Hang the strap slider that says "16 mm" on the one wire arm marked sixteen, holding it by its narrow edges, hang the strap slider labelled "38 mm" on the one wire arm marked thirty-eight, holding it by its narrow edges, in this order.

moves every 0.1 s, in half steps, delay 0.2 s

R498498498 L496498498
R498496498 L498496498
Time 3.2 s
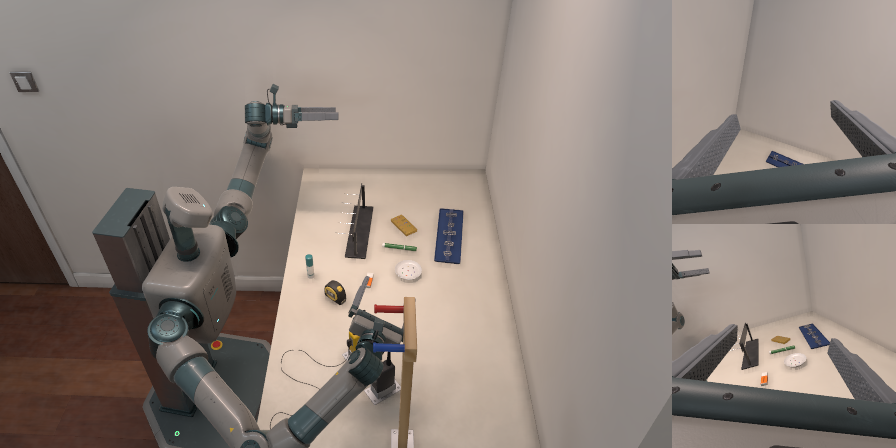C542 R523804521529507596589535471128e437842426 L489758676600507506509459409128e409815727

R498490498e502494502 L498490498e500492500
R496482500e502486502 L498482500e502486500
R496472500e500476502 L496472500e504476500
R496464500e500466500 L496464500e502468500
R498456498e502458502 L496456498e498458500
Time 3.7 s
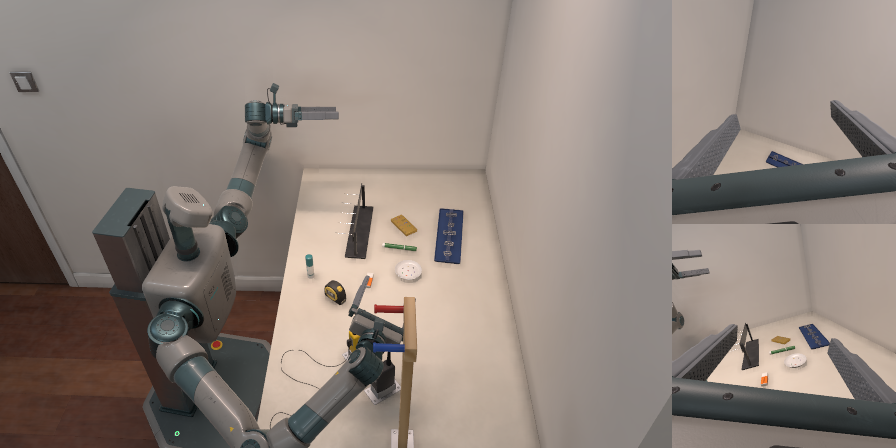C542 R523803521529507596589535471128e437841426 L489757676600507506509459409128e408814727

R498450498e502452502 L498448498e492448500
R498440498e504446502 L498438498e486436499
R496442500e504448502 L496442498e490440499
R496444500e504450502 L496444498e492444500
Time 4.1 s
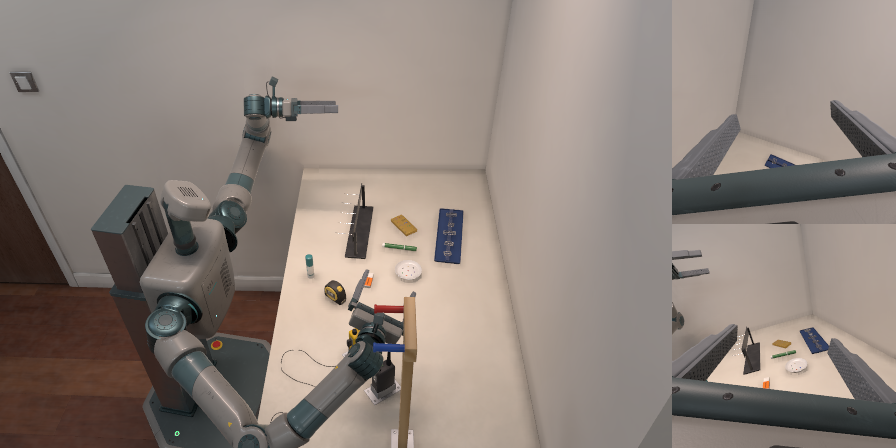C542 R523796521529507596589535471128e437835426 L489750676600507506509459409128e408808727

R498452498e502456502 L496452498e498452500
R498450498e502454502 L498450500e500454500
R498452498e502456502 L496452500e502456500
R498454500e502456502 L496452500e502456500
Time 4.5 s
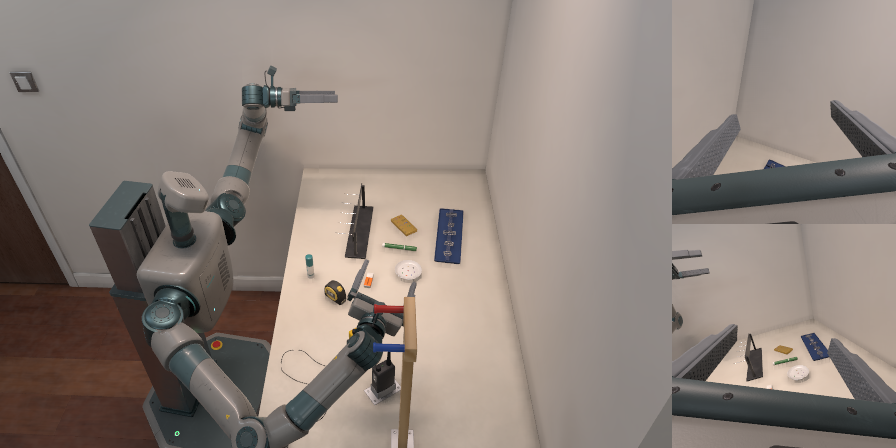C542 R523787521528507596589535471128e438826426 L489741676600507506509459409128e406798727

R498454500e500456502 L496452498e502454500
R496450498e500452502 L496450498e502450500
R496446498e500448500 L496444498e502446500
R496446498e500448500 L498446498e502448500
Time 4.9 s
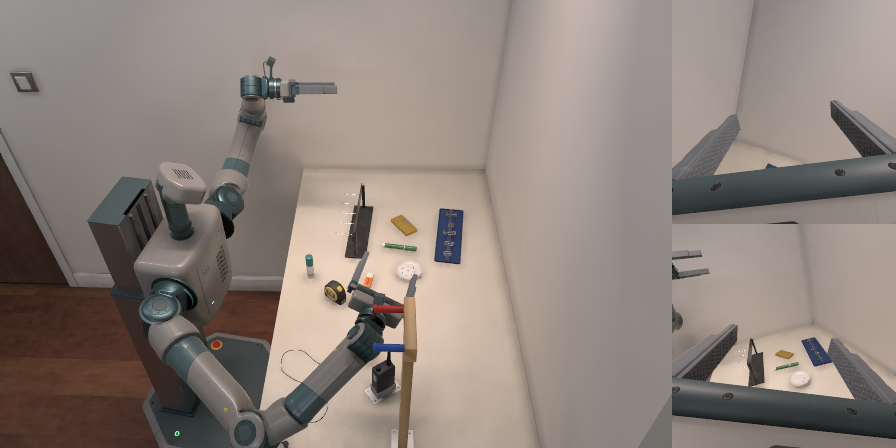C542 R523779521529507596589535471128e438818426 L489733676600507506509459409128e406790727

R498448498e502450502 L498448498e500448500
R498444498e502448502 L498446498e498446500
R498444498e502448502 L496444500e500446500
R496442500e502446502 L496442498e500444500
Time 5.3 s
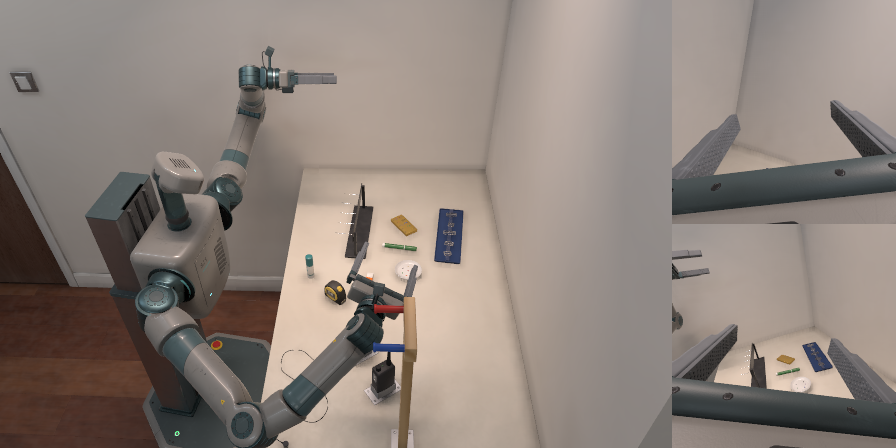C542 R523770521529507596589535471128e437809426 L489724676600507506509459409128e407781727

R496444500e502448502 L496444498e500446500
R498446500e502448502 L498446498e500446500
R498444498e502446502 L496442498e500444500
R498432498e502442502 L498442500e502446500
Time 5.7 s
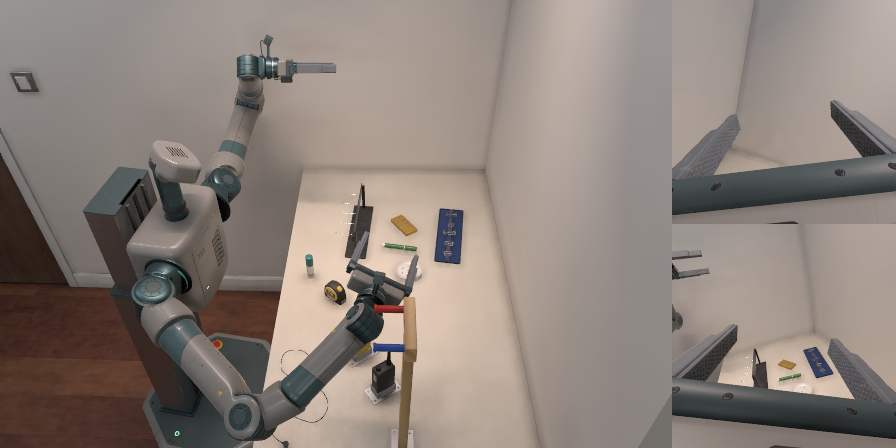C542 R523761521529507596589535471128e437800426 L489715676600507506509459409128e406772727

R500500502500500500500 L502502504 B500500500
hold
R500500502
hold
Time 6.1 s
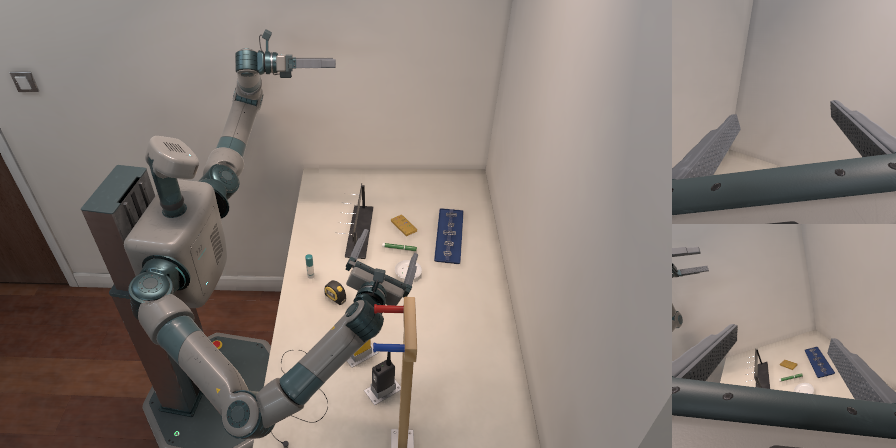C542 R522760521528508596589536471128e437798426 L489712676600507506509459409128e406769727

hold
R496502500
R492506500
R488510501
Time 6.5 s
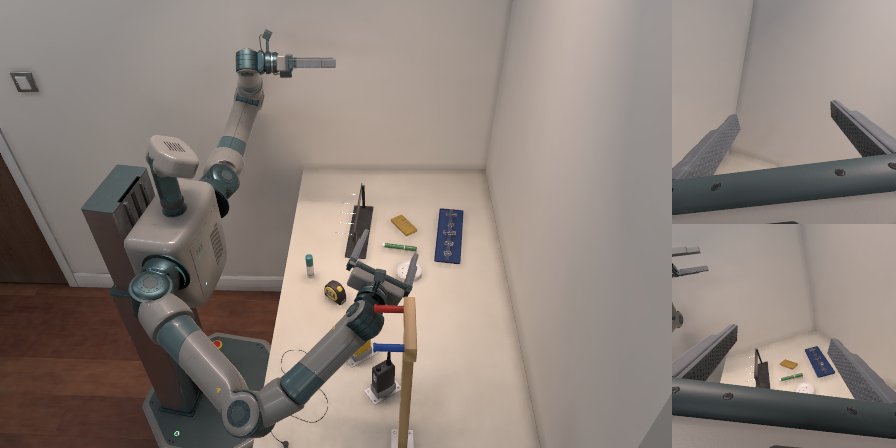C542 R523761521528508596588536471128e437798426 L489712676600507506509459409128e407769727

R484512501
hold
hold
hold
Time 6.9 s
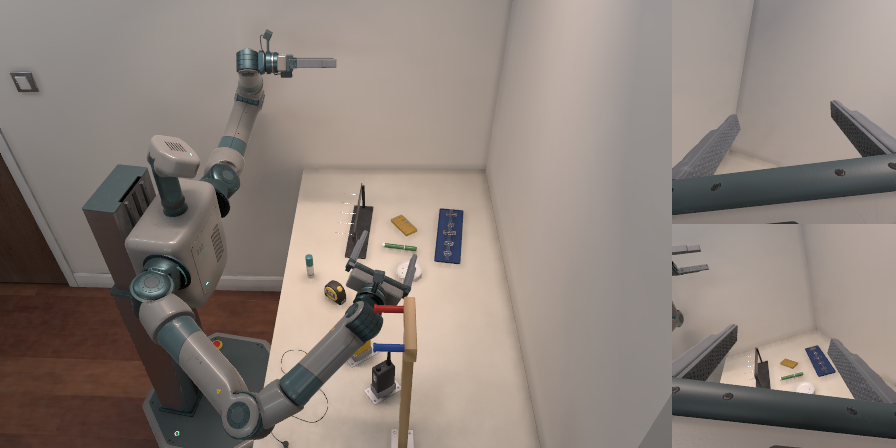C542 R522762522528508596588536471128e436799426 L489712677600507506509459409128e407769727

L498498498
L498498496
R496500498 L499502488500506500500
R496504498 L499506478502512500500
R496512498 L502516458504522500500
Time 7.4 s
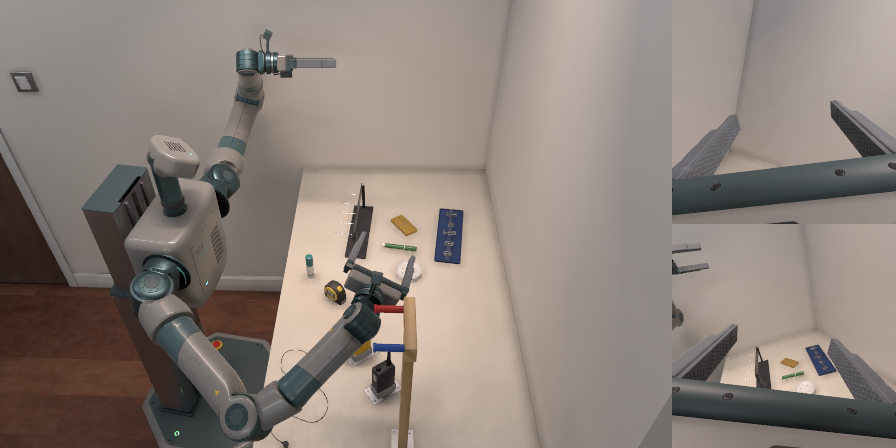C542 R521763522528508596588536471128e435800425 L489712676600507506509459409128e407769727

R496520500 L505526438506532498500
R496526500 L509538412508546498500
R496530500 L512548394508558498500
R496532500 L513554381510566497500
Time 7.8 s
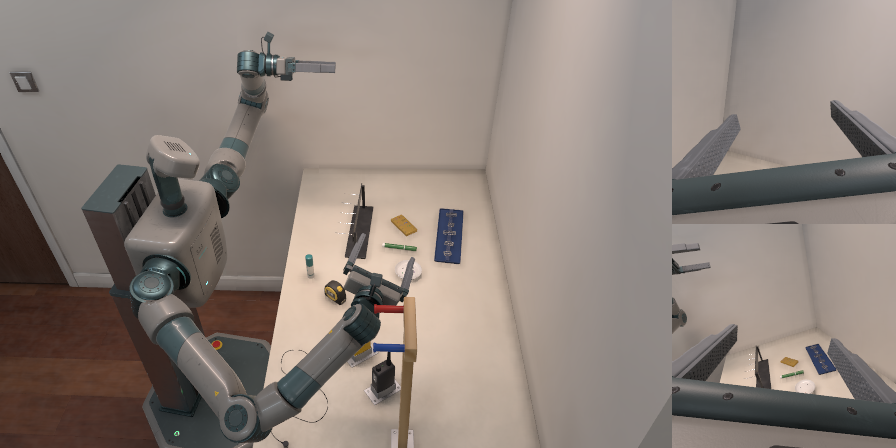C542 R521765522528508596589536471128e435801425 L489714671600507496499461408128e411774727

R494532500 L509558372510570497500
R494530500 L507558370510572495500
R494530498 L505558370508572494500
R494530498 L503558374508572492500
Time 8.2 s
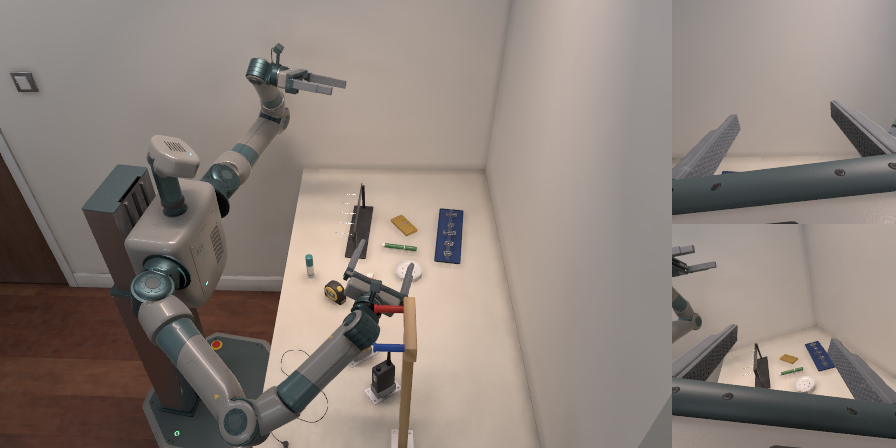C542 R520771522528508596588536471128e434805425 L492724652592507462466466412128e430790722

R494532498 L500556382506568492500
R494530500 L500548396506560492500
R494526500 L499538414504550494500
R494518500 L497528438504536496500
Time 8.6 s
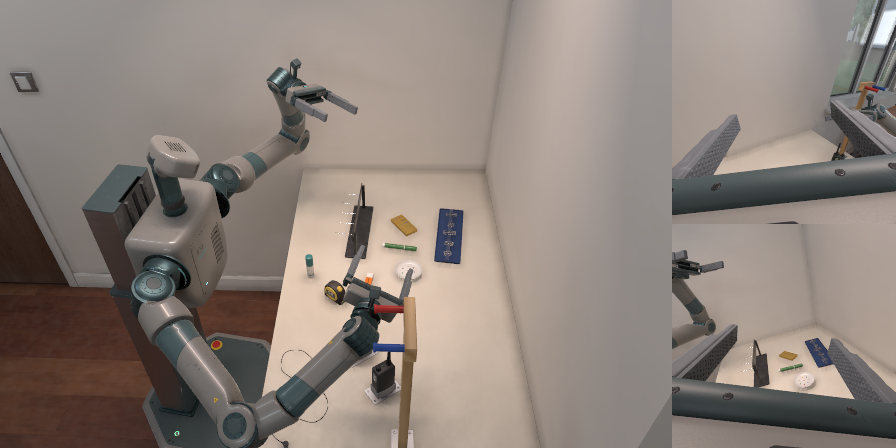C542 R520776522528508596588536471128e432808424 L493734631569507428432472432128e447807712

R496514498 L496518460502524498500
L495508478500512498500
hold
hold
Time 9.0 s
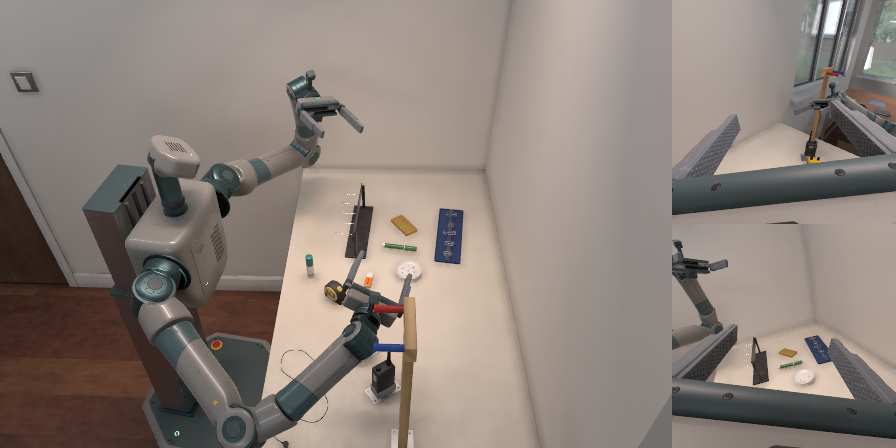C542 R520780522528508596588536471128e431811424 L494740619550507414417476450128e455814704

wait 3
R496496500
L496498500
R494496500
hold
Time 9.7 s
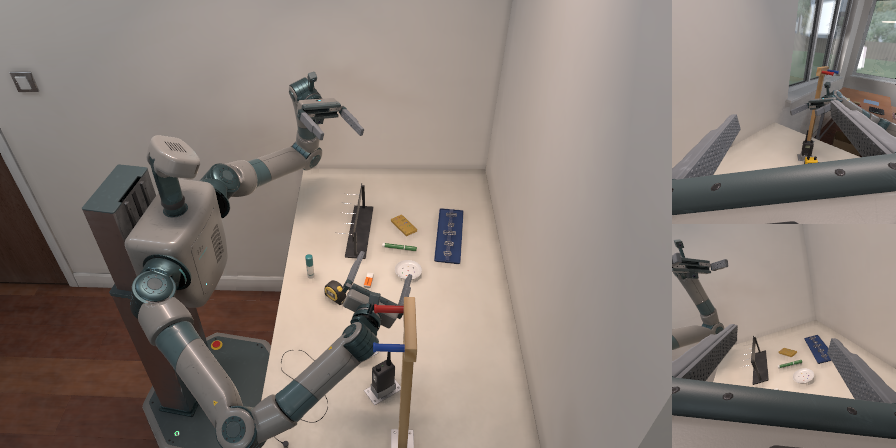C542 R520781522528508596589536471128e431811424 L493740618548507412416476452128e456816703

hold
hold
R488498499 L502506506504496500500
R476500501498500498500 L509516519506488500500
R454502503496500498500 L522536537512476503500
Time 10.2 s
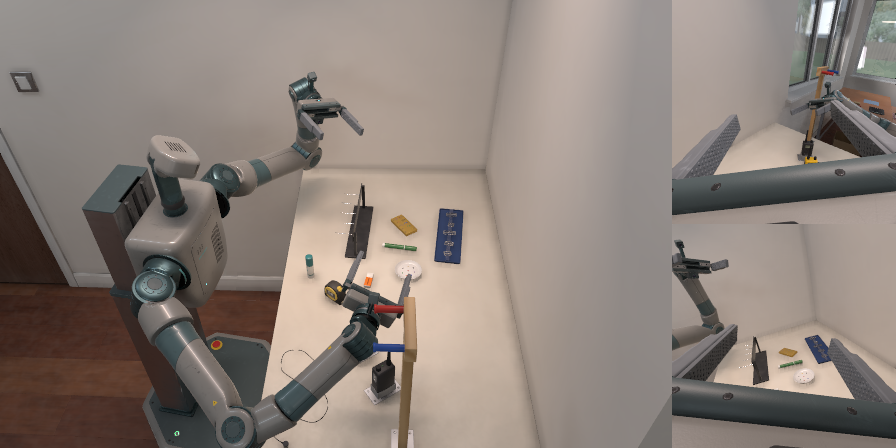C542 R519781522528508596589536471128e431811424 L493740618548507413416476452128e456816703

R432506506492500498500 L533556556518466505500
R409508507490500497500 L546580579524452507500
R395510508490500495500 L557600599527442512500e440520531
R387512508490500495500 L562612614529434516500e440522529
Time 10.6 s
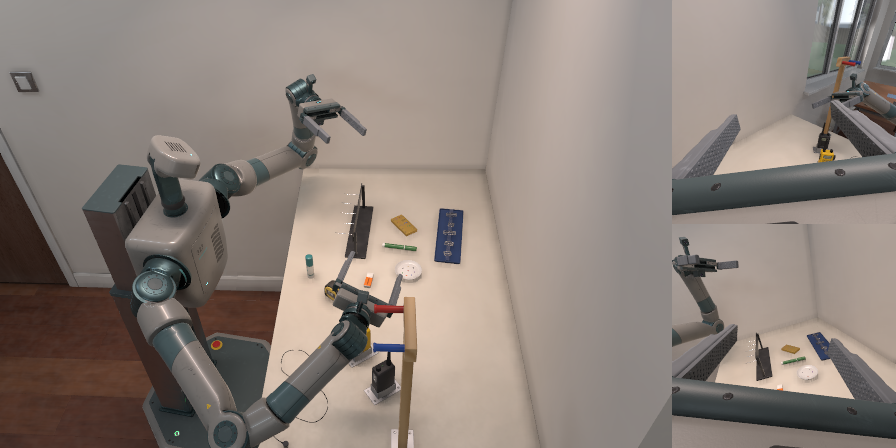C542 R512781523528511595589535470128e427811421 L498747625559514421424478439128e451816706

R383514510488500495500 L565618622531430520500e447516525
R383512510488500495500 L565620626529428524500e449506525
R383512510488500495500 L561622628527428527500e455498524
R383512510488498495500 L559622627524428529500e461490524
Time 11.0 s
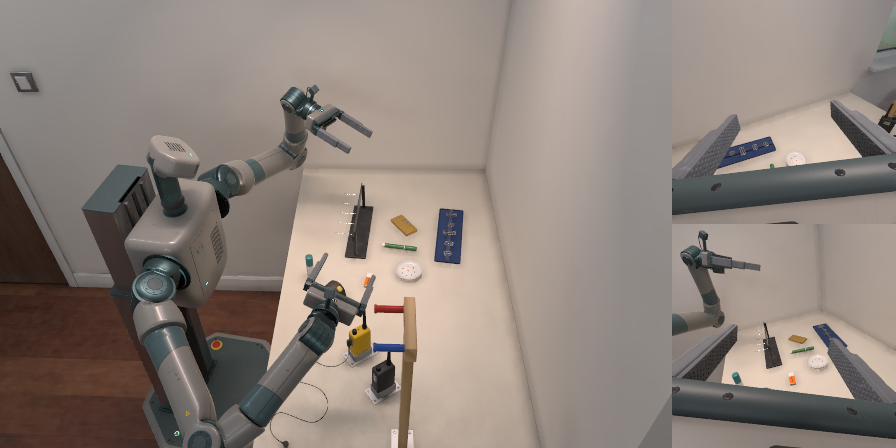C542 R493784524530516594589530467128e415808413 L509766643582530451453485413128e441821711

R383512510488498495500 L555622627520430531500e467480522
R383512510488498495500 L551618625516430533500e466460530
R385512510488498495500 L548614621512434533500e462434538
R393510508490498495500 L538600606508442530500e472426535
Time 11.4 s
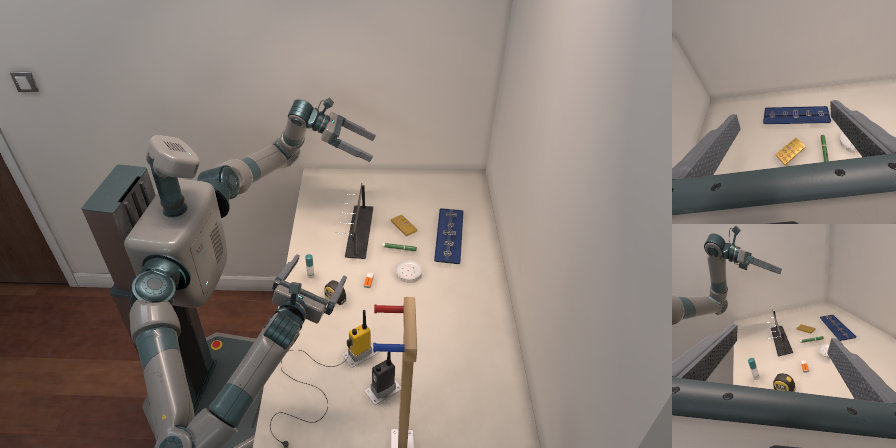C542 R474786526531521593590525464128e402803406 L519787665587549491494493400128e434821715

R407508507492498498500 L531584590505450524500e487438523
R430506506494498498500 L520562565503464518500e501460510
R452504505 L514542545501474512500e506474504
R474502503 L507522522
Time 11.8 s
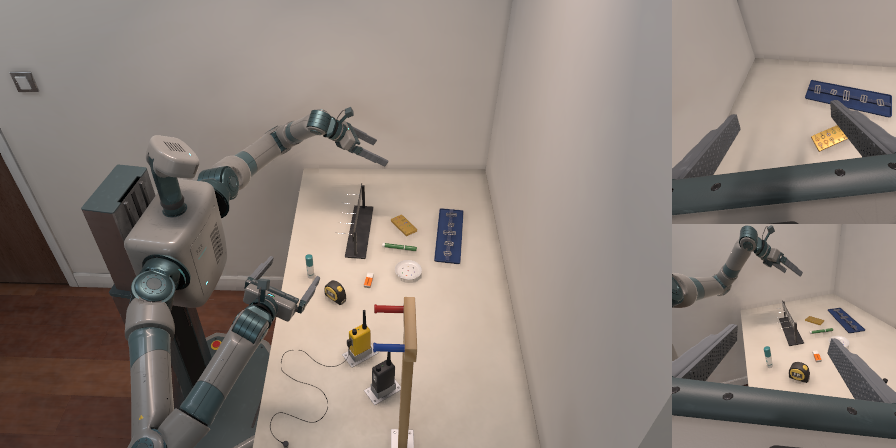C542 R457788527531526591591521463128e389798401 L526803682575563520527499404128e430811720

R486500501498498500500 L501508510
hold
hold
hold
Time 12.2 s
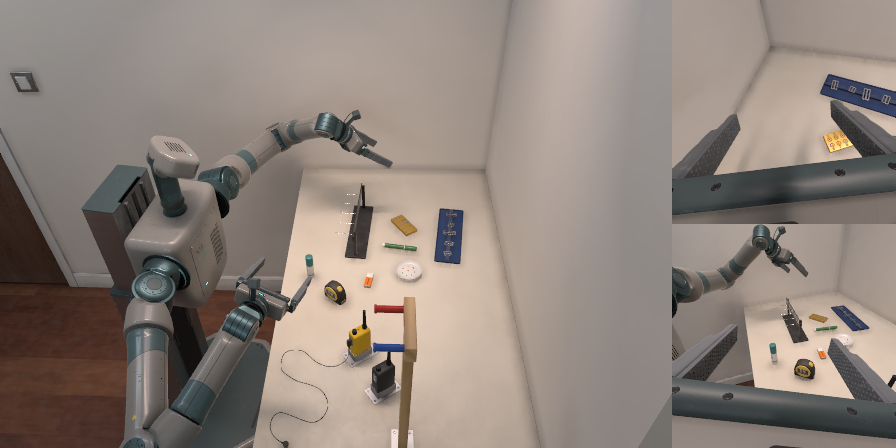C542 R452788528531527591591520463128e385796400 L527807686571565527535500406128e430808720

hold
R498496500 L498494500
R498488500e500486500 L498486500e502486498
R498474500e498472500 L498474500e502474498
R498460498e498456500 L496458500e502458498
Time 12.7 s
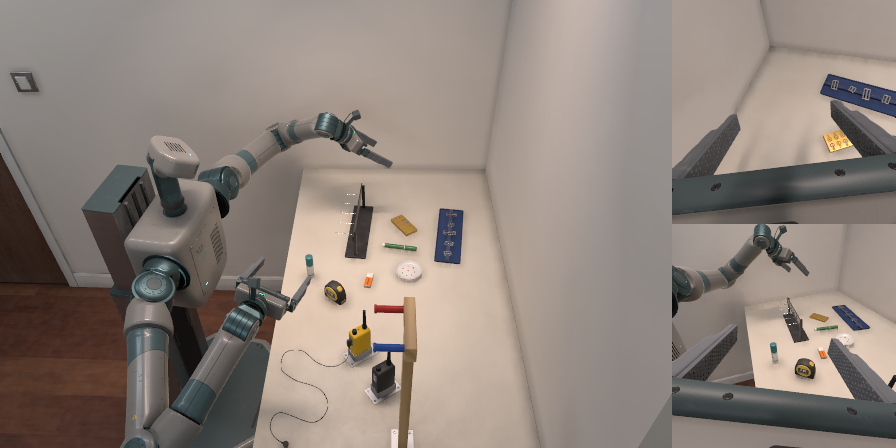C542 R452788528530528591591520464128e385796400 L528807686571565527535500406128e430808720

R496446498e502450500 L496446500e504446498
R498436500e504446500 L496436500e506438500
R498438500e506446500 L498438500e504438500
R498442500e504450500 L498442500e504444500
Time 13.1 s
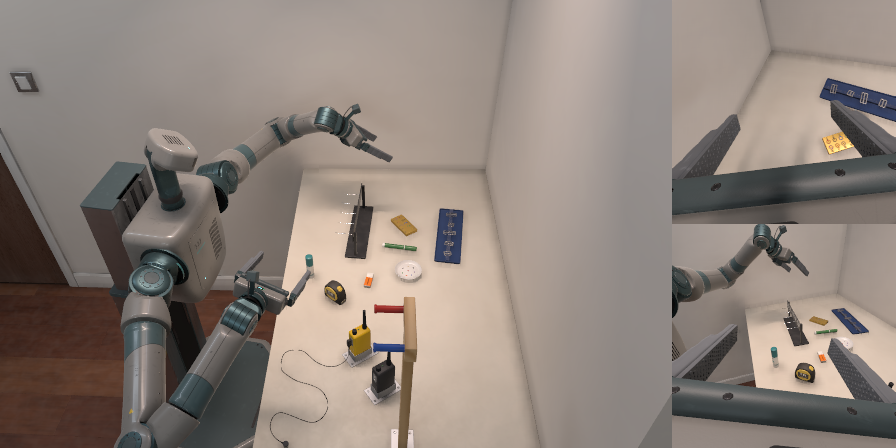C542 R452781528530528591591520464128e385790400 L527800686571565527535500406128e430802720

R498452500e502456500 L498452500500500500500e502452498
R498448500e502452500 L498448500e502450498
R498446500e500448500 L498446500e502448498
R498440500e500444500 L496438500e502442500
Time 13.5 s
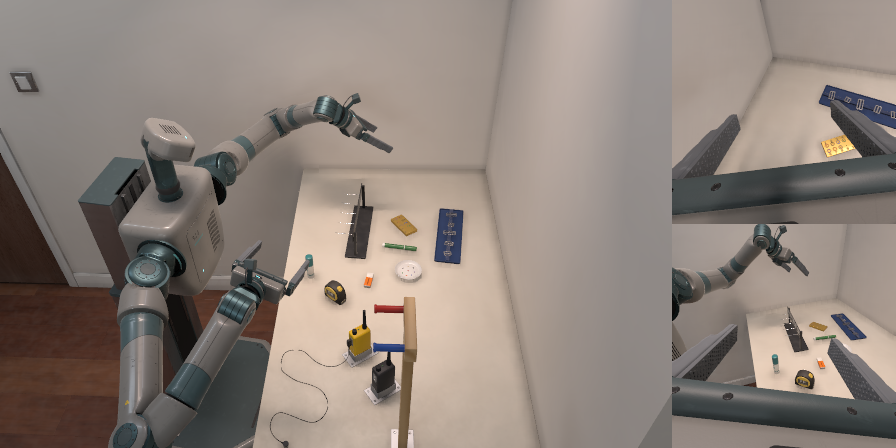C542 R452772528530528591591520464128e386781400 L528791686571565527535501406128e430793721

R496444500e500446500 L496444500e502446500
R496450500e500452500 L496448500e502450500
R498454498e500456500 L498454500e502454498
R498450498e500454500 L498450500e502450498
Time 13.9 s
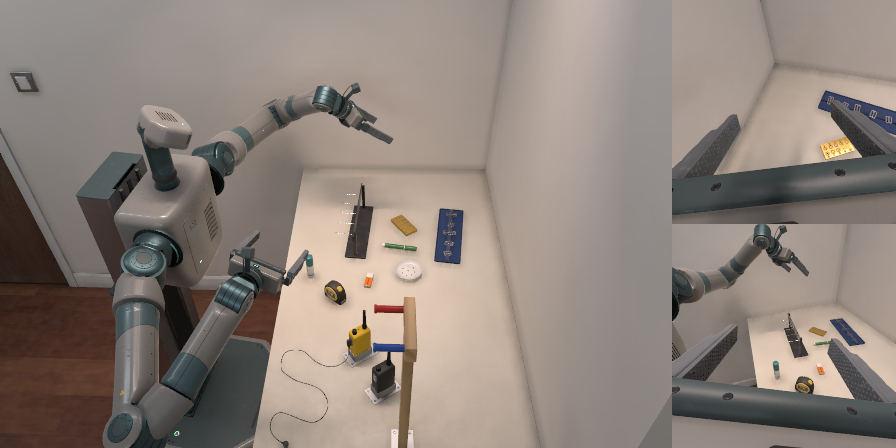C542 R452762528530527591591520464128e386772400 L527782686571565527535501406128e430783720

R498448500e502450500 L498446500e502448498
R496446500e502448500 L496444500e502446498
R496446500e502448500 L496446500e502446498
R498450500e500450500 L496450500e500450498
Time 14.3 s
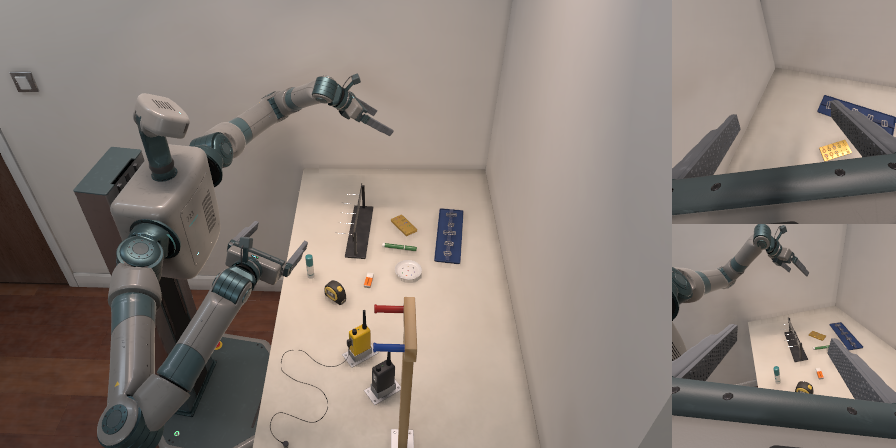C542 R452754528530528591591520464128e386764400 L528773686571566527535501406128e430775720

R498458500e498452500 L498458500e498458498
R498472500e498466500 L498470500
hold
hold
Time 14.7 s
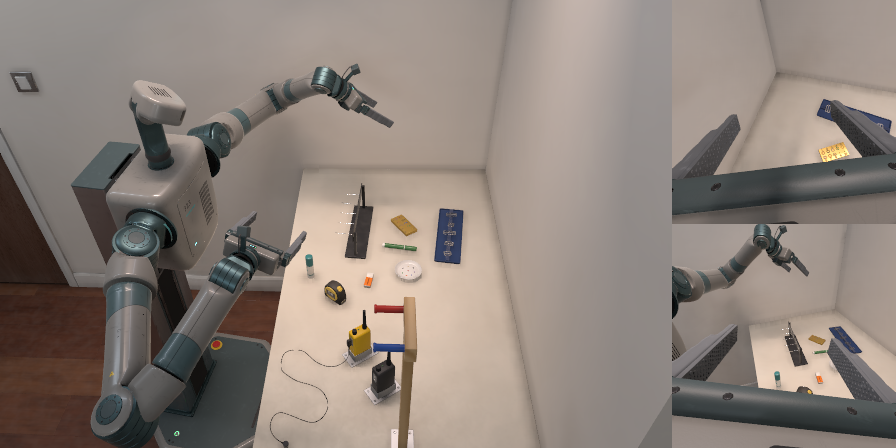C542 R452746528530527591591520464128e385755400 L528766686571565527535501406128e430767720

hold
hold
L496496500 B501498495
B503493484
B506487469
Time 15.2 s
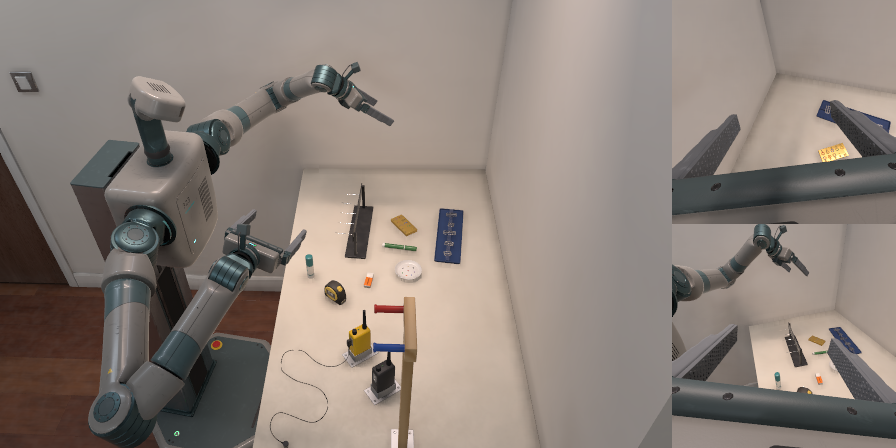C542 R452746528530528591591520464128e385753400 L528765686571565527535501406128e430765720

B508482456
B510477444
B511472434
B512469427
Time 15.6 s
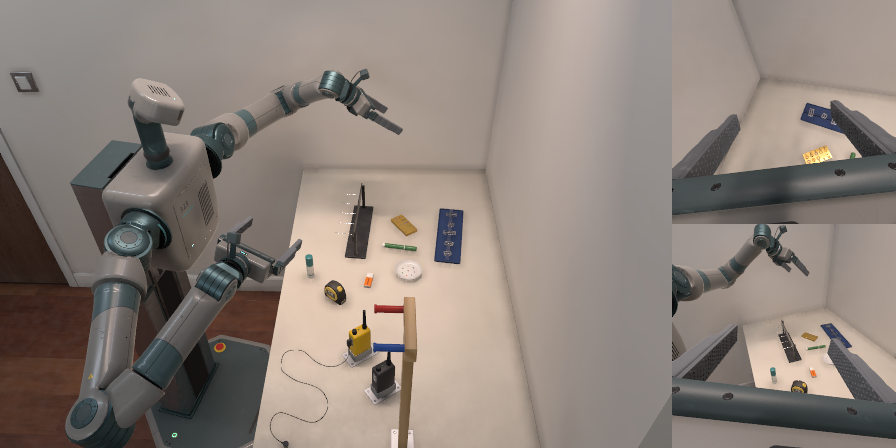C542 R450745517537528589588520457128e373753394 L537765669573566521527500404128e443765710

B512468423
B512467421
B512467421
B512469426
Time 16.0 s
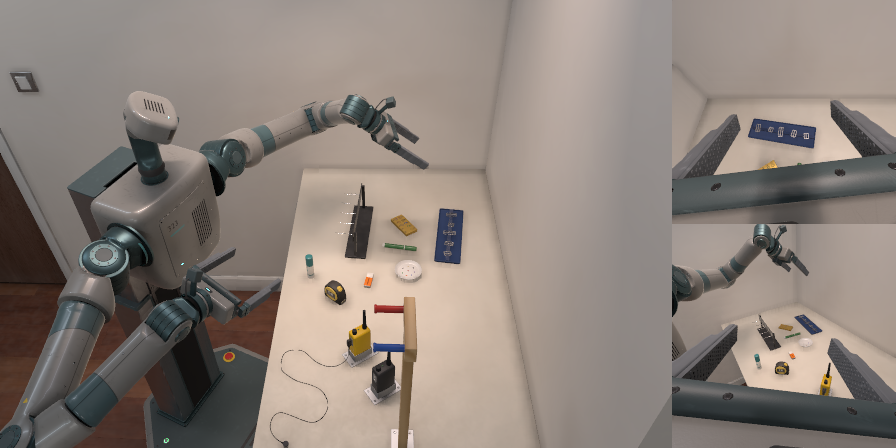C542 R440746487554528579578520440128e340753383 L555765618575566506508501400128e471765678

B511472433
B510476442
B508481452
B506487466
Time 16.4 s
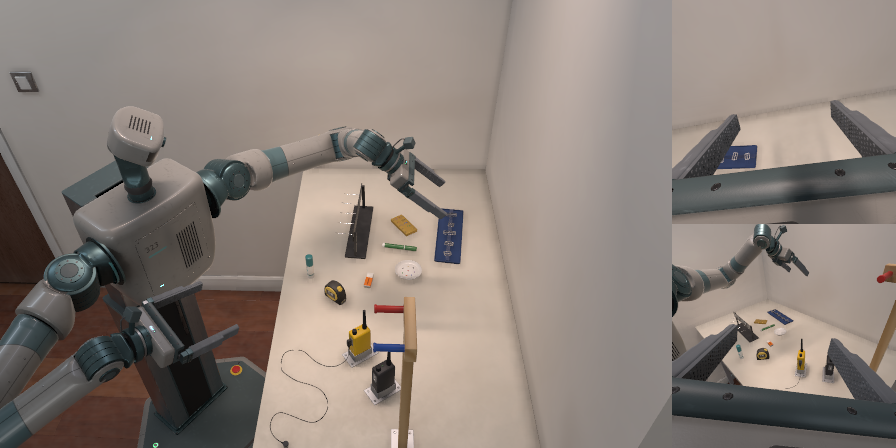C542 R422746458570527566563520425128e303752378 L563764562575566491487501401128e493765639

B503492480
hold
hold
hold
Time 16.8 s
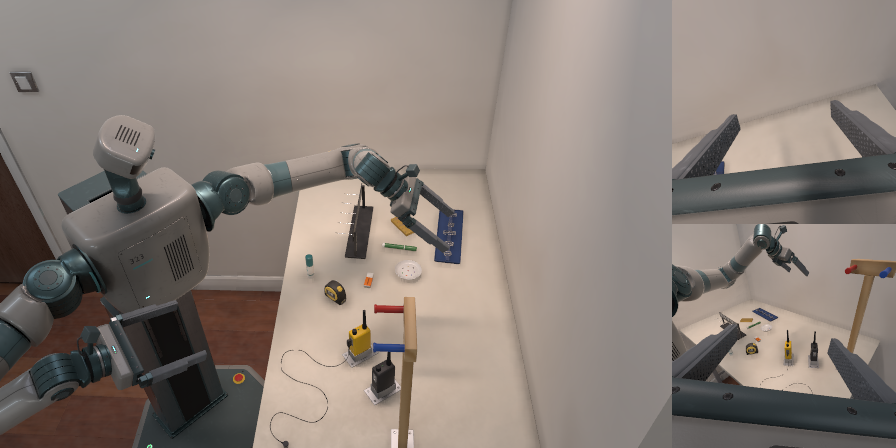C542 R411746446576527559555520419128e284752378 L562764534574565483477501403128e501765618

hold
hold
R496498498
hold
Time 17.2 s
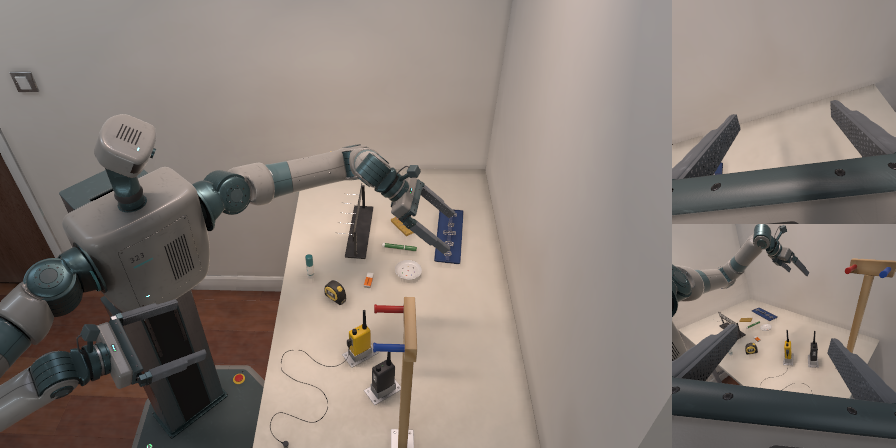C542 R411745446576528558555520419128e284753379 L562765535573565482476501403128e501765618

hold
hold
L499504510500496500460
L503512522500492500460
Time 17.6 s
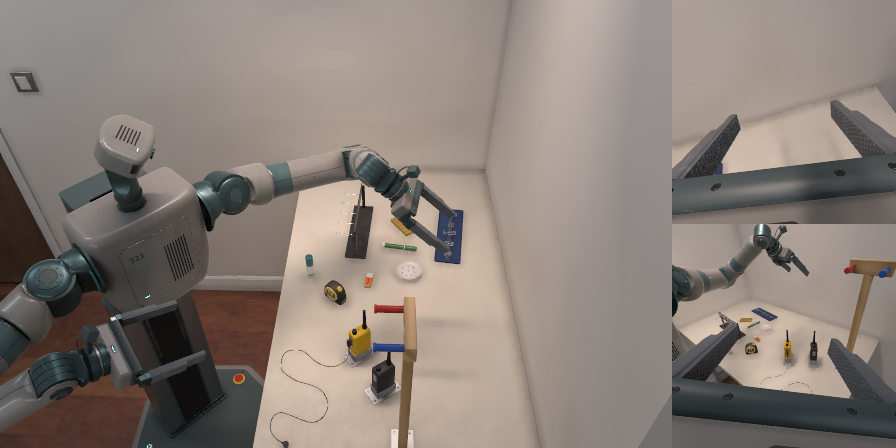C542 R411745446576528558555520419128e284753379 L562765535574565482476501403128e501765618

L508528542500486500460
L515540563500478500460
L521560587500470500460e467570512
L526572608500462500474e459582512
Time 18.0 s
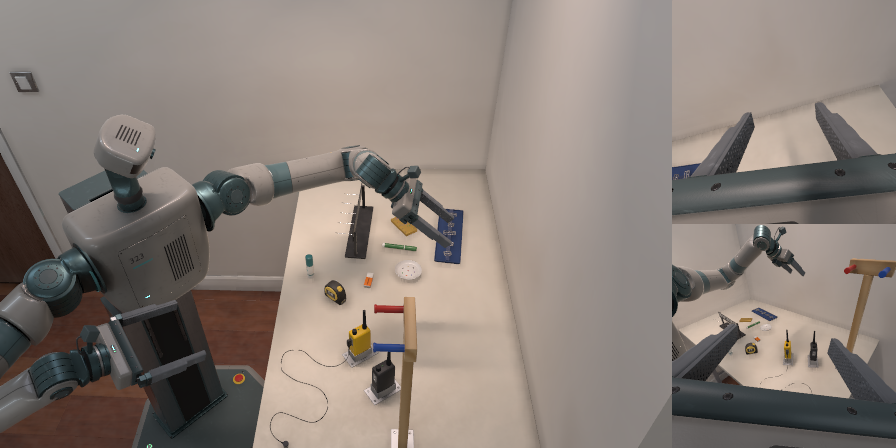C542 R411745446576527558555520419128e284753378 L563767537574566485480500402087e500767619

L529584622500458502500e451588513
L529588630502454502500e449578515
L529590634502452500500e449570515
L529590636502450500500
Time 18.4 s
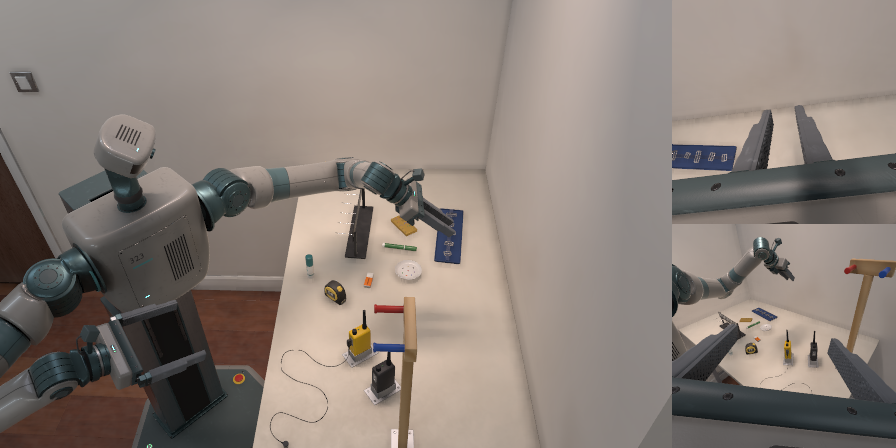C542 R411745446576528558555520419128e284753379 L568778553575566499498500400032e493780621

L527590634500450500500
L527590634500452500500
L527590632500452500500
L527590632502452500500e468538500
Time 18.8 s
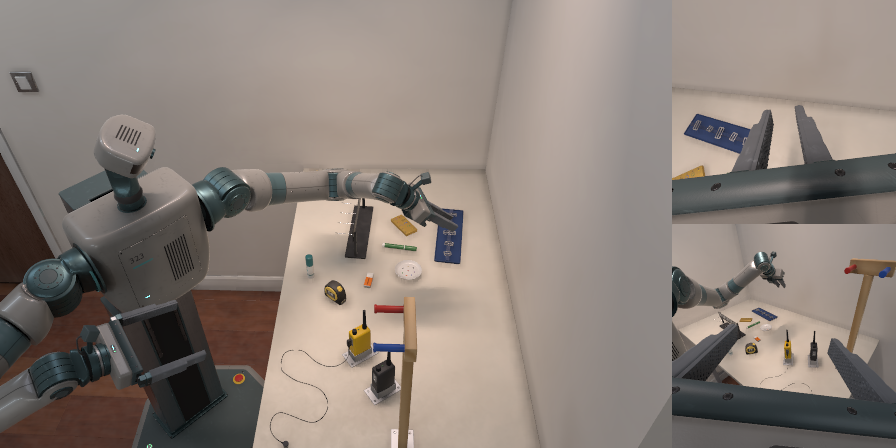C542 R411745446576528558555520419128e284753378 L573793576572567519526500403032e484792624

L527590632502452500500
L525590630500452500500
L525590630500452500500
L523590627500452500500
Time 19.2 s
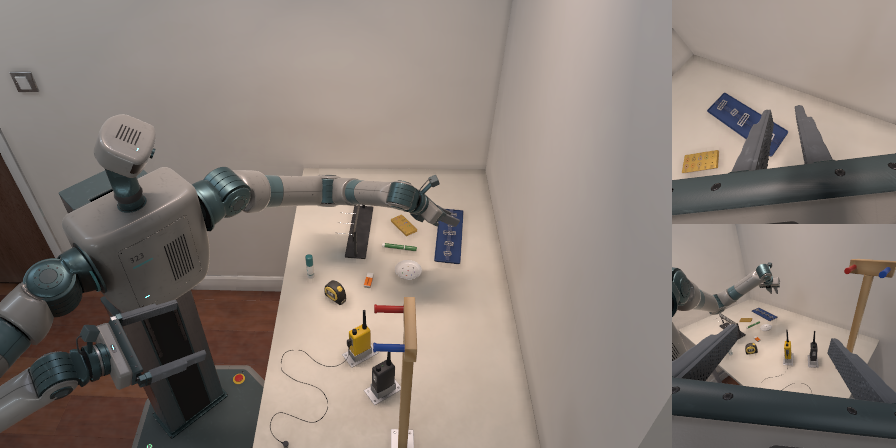C542 R411745446576527558555520419128e284752378 L578809598564567538551500414032e478798625

L525590628500454500500
L523588623500454500500e514516473
L522586619500458500500
L520584609500460498500
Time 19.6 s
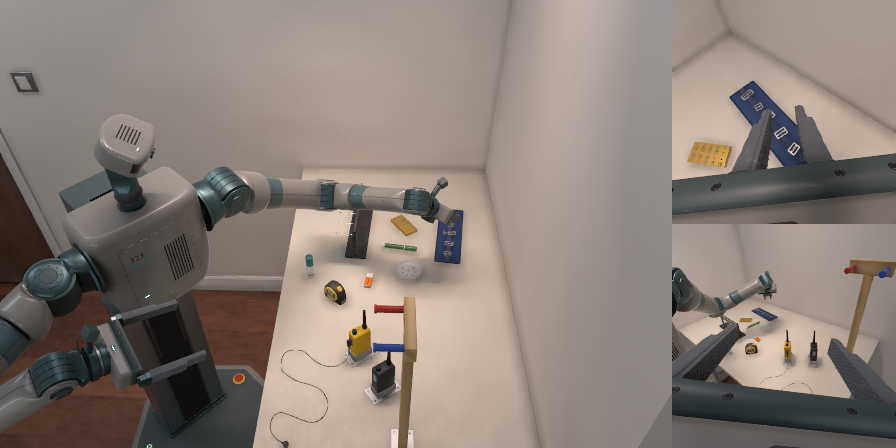C542 R411745446576528558555520419128e284752379 L582825620550568553573500431032e477802623

L519580595500466498500
L516576581500472498500
L513570563500480498500
L509564551500486498500
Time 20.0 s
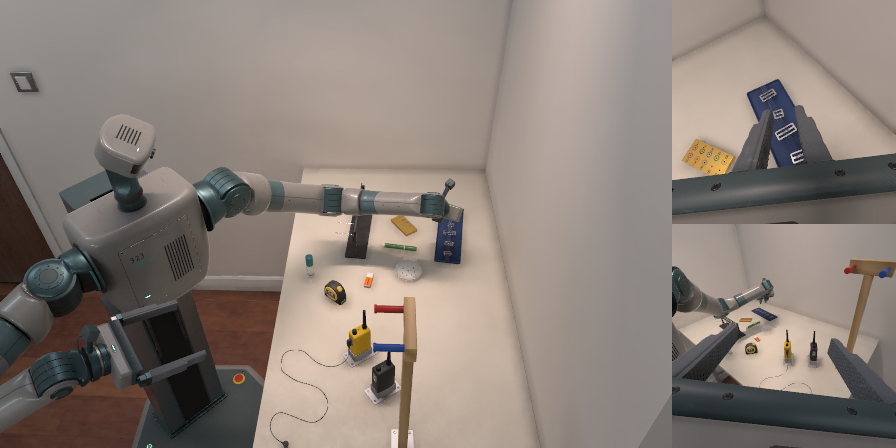C542 R411745446576528558555520419128e284753378 L586840639536568564587500451032e480803618

L508554536500490498500
L506544528
L505530518500496500500
L501520512
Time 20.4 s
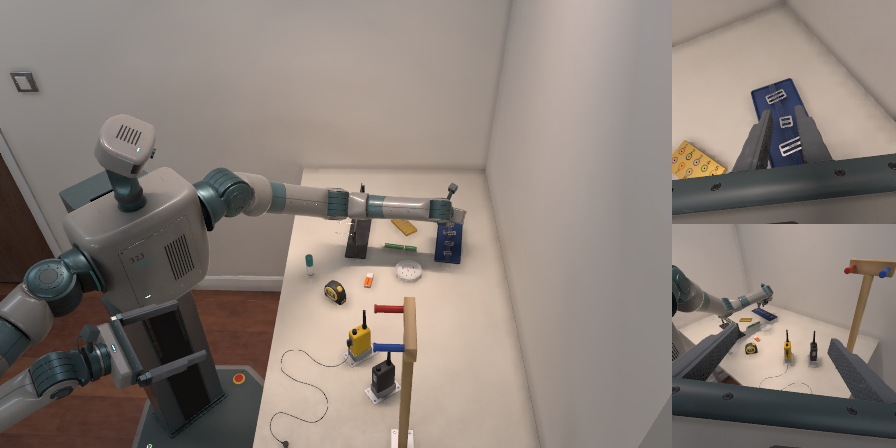C542 R411745446576528558555520419128e284753378 L588852649529568567592500460032e484803614

L500508506
hold
L498498500500500498500
hold
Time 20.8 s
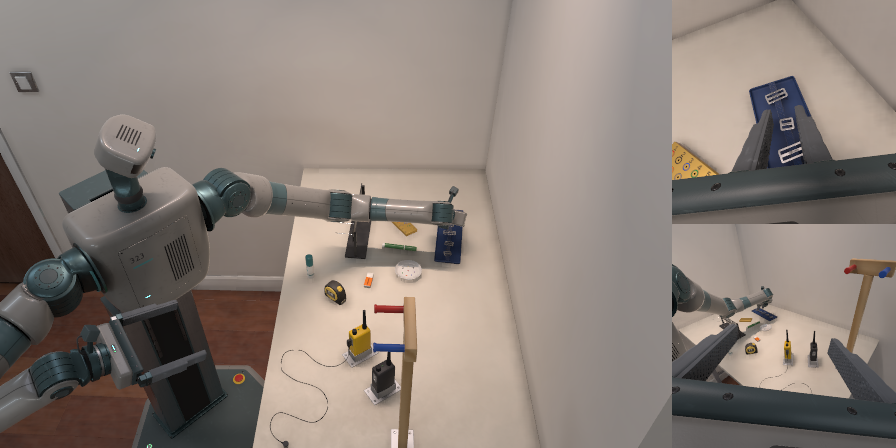C542 R411745446576528558555520419128e284753378 L589856652527568568592500462032e486803611

hold
L498496500
hold
hold
L498494500
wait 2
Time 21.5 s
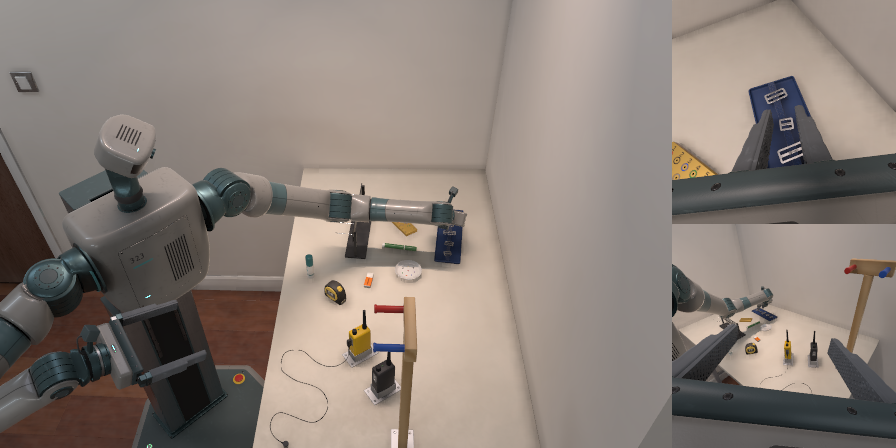C542 R411745446576528558555520419128e284753378 L589857652528568568592500462032e485803611

hold
L498502500
L498508502500498500500
L500518506500496500500
L500526508500494500500
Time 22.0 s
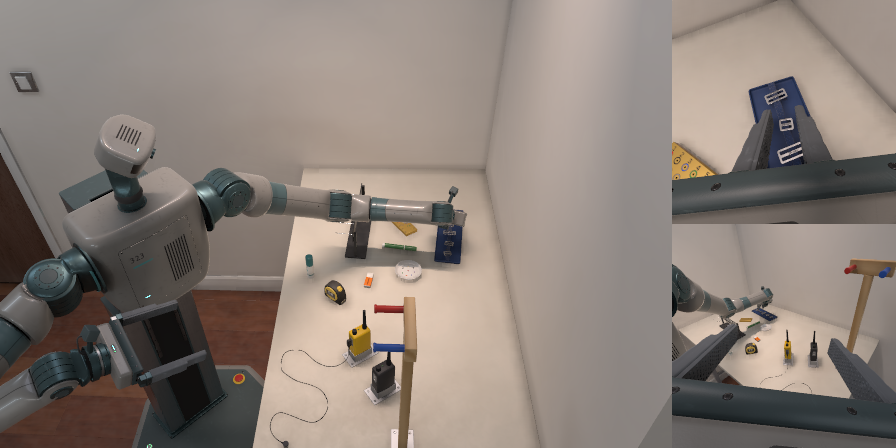C542 R411745446576528558555520419128e284753378 L589857652528568568592500462032e485803611

L502530508
L500528506
L500522504
L498514504
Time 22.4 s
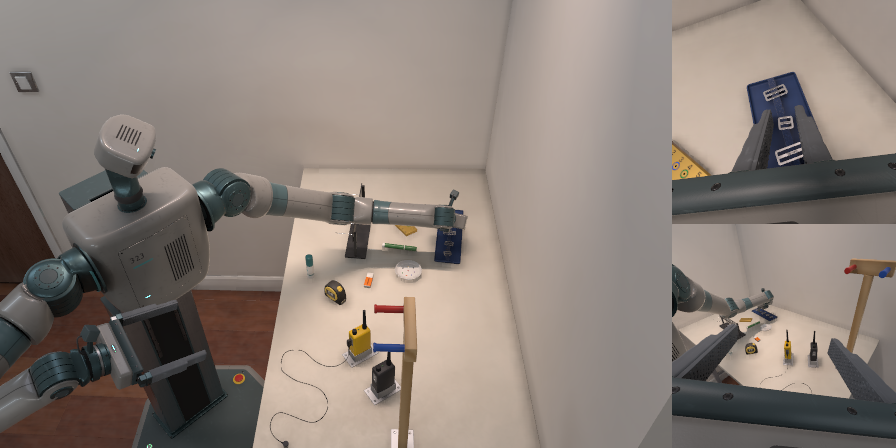C542 R411745446576528558555520419128e284753378 L589861653526568568594500465032e487803608

L498506502
hold
hold
L498496500500500500484
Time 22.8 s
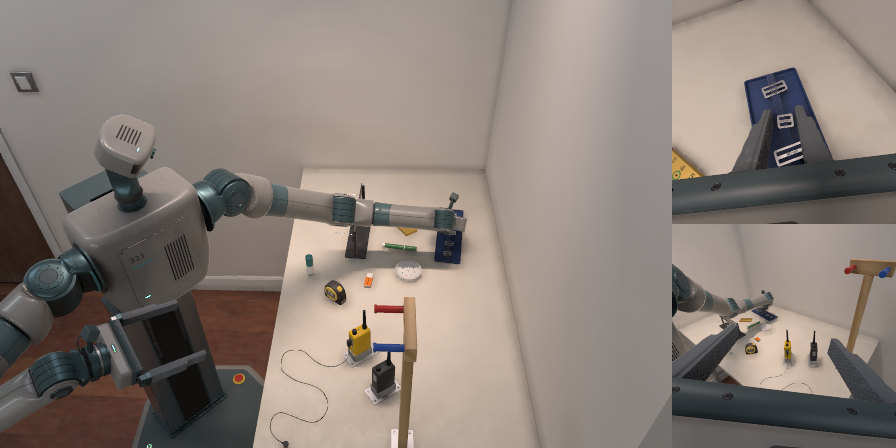C542 R411745446576528558555520419128e284753378 L590864653526568568594500465032e488804607

hold
hold
hold
L498498500500500500493
L498498500500500500504
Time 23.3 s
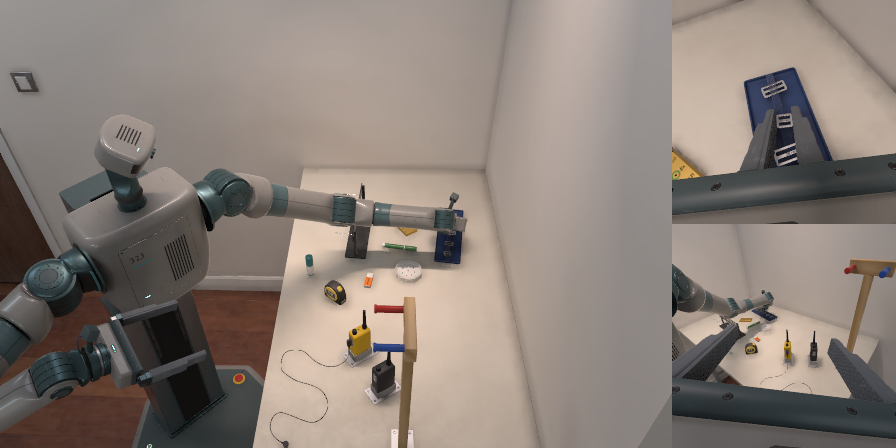C542 R411745446576528558555520419128e284753378 L590864653526568568594500465021e488804607

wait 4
L496490500
L496482500498498498500
L494466502498498494500
L490450503495496490500
L480430505491494483500e464506544
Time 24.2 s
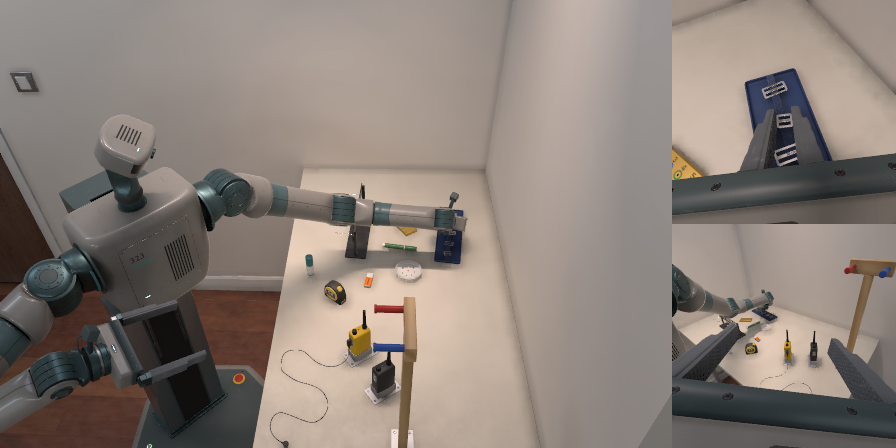C542 R411745446576528558555520419128e284753378 L590863653526568568594500465021e488804607

L468414508487490477500
L451400511482486471500
L435390516478482465500
L423384522472480460500e415530551
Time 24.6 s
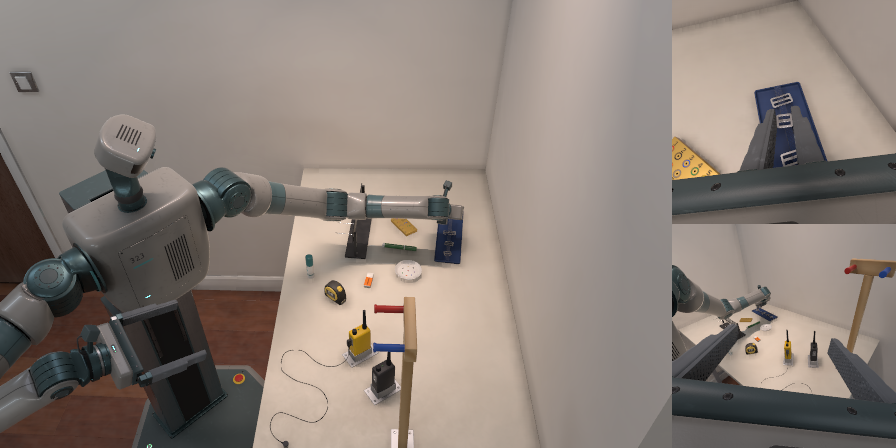C542 R411745446576528559555520419128e284753378 L586852654530569565594488469021e482804614

L415384523468478458500e416538535
L406392527464476460500e421544520
L400404527460474460500
L390426530456470460500
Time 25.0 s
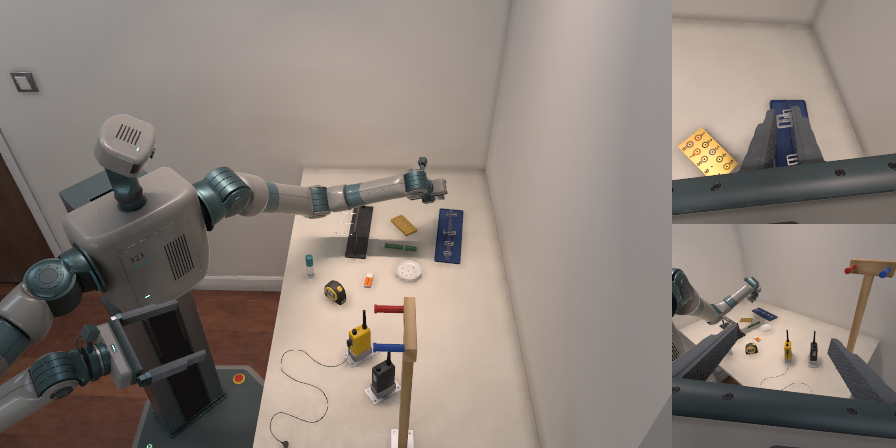C542 R411745446576528558555520419128e284753378 L574833657540572557591462483021e468809624

L382444532452468461500
L372468533446466463500
L366484535442464465500
L360496534438462469500e452556453
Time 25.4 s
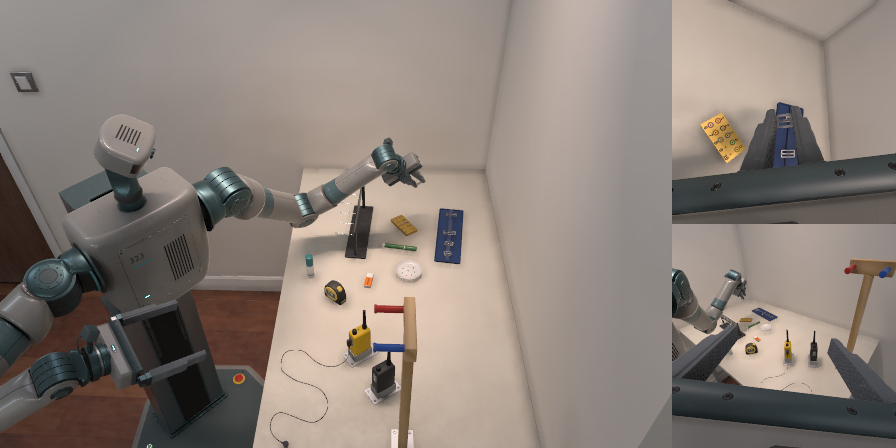C542 R411745446576528559555520419128e284753378 L556820662549574545580441510021e455818624

L356502534437462473500e466546454
L356508532435460478500e468532470
L356514532435460482500e440516507
L360524532435460488500e408504533
